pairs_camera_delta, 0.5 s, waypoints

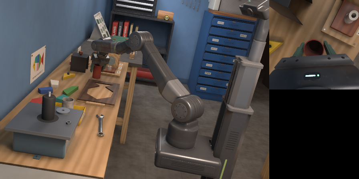R -253 -130 1986, -33 70 63, 87 -4 49, 67. Base. Camera 648, 16 -93 -34

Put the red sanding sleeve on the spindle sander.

position x=-1 y=+0 z=+0 rotation rx=+0.1 ry=+0.0 rz=+0.0 grip=-7
